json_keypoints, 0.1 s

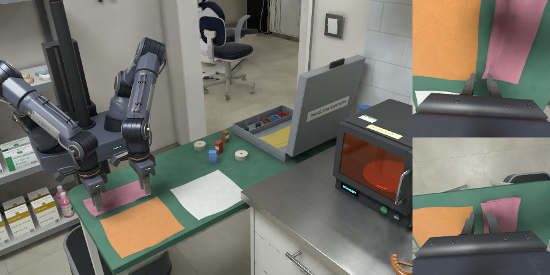R 527 -135 46, -1 0 -100, -100 0 1, 26. L 539 28 46, 0 0 -100, -100 0 0, 26. Base. Camera 1560 -324 804, -75 45 -48, 54 84 -6
{"right": {"points": [527.8, -135.3, 165.6, 550.1, -135.3, 45.4, 504.2, -135.4, 45.7]}, "left": {"points": [538.8, 27.3, 166.0, 515.7, 27.7, 46.0, 562.1, 27.7, 46.1]}, "base": [0.0, 0.0, 0.000]}

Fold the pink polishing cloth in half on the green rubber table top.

{"right": {"points": [521.7, -135.8, 165.7, 537.5, -135.8, 45.7, 504.6, -135.8, 45.8]}, "left": {"points": [532.2, 27.6, 166.2, 515.5, 28.0, 46.2, 548.8, 28.0, 46.3]}, "base": [-0.1, -0.1, 0.000]}
